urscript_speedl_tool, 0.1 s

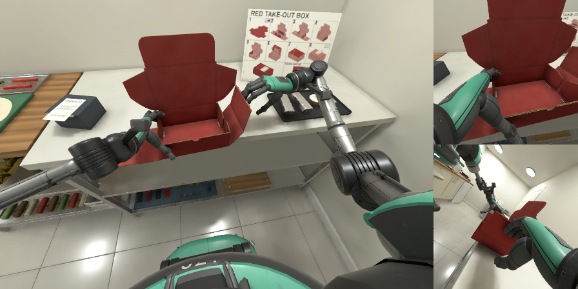R 132 327 413, -61 78 -15, -75 -63 -20, 62, tips 15 8 124, 21 85 125, 4 85 125, -12 86 122, -28 88 109. L -145 367 313, 52 78 34, 36 17 -92, 96, tips 15 33 109, 21 -126 110, 4 -126 111, -13 -127 107, -30 -122 87. Base. Head -11 46. Camera 427, 2 80 61, 100 -2 0

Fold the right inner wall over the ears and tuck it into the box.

speedl(in_tool([0.007, 0.117, 0.057, 0.14, 0.01, 0.02]), a=5) # right
rq_move(91) # right
set_thumb([0.000, 0.000, 0.000]) # right
set_index([0.000, 0.000, 0.000]) # right
set_middle([0.000, 0.000, 0.000]) # right
set_ring([0.000, 0.000, 0.000]) # right
set_little([0.000, 0.000, 0.000]) # right
speedl(in_tool([0.000, 0.000, 0.000, 0.00, 0.00, 0.00]), a=5) # left
rq_move(0) # left
set_thumb([0.000, 0.000, 0.000]) # left
set_index([0.000, 0.000, 0.000]) # left
set_middle([0.000, 0.000, 0.000]) # left
set_ring([0.000, 0.000, 0.000]) # left
set_little([0.000, 0.000, 0.000]) # left
set_base([0.000, 0.000, 0.00])
set_head([0.00, 0.00])
